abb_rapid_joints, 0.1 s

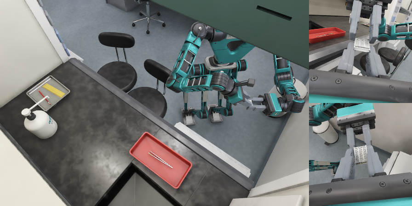R joints 60 32 -27 100 -87 93 -26, 478 -89 187, 11 76 -65, 99 -15 0, 28. L joints 45 9 -28 83 -72 71 -60, 481 -69 155, -14 -99 1, -99 14 0, 27. Torso joints 121. Camera 896 -533 926, -53 3 -85, 11 99 -3
T_ROB_R: MoveAbsJ [60.4,31.5,-27.3,99.8,-87.1,92.8,-25.8], vmax, fine, tool0;
T_ROB_R: g_MoveTo 27.7;
T_ROB_L: MoveAbsJ [44.5,8.6,-27.7,82.8,-71.9,70.7,-59.9], vmax, fine, tool0;
T_ROB_L: g_MoveTo 27.0;
Set_torso [120.9];

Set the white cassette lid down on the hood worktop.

T_ROB_R: MoveAbsJ [61.9,31.3,-27.2,99.3,-86.6,93.3,-25.1], vmax, fine, tool0;
T_ROB_R: g_MoveTo 24.7;
T_ROB_L: MoveAbsJ [44.5,8.7,-27.8,82.7,-72.1,70.8,-59.9], vmax, fine, tool0;
T_ROB_L: g_MoveTo 0.5;
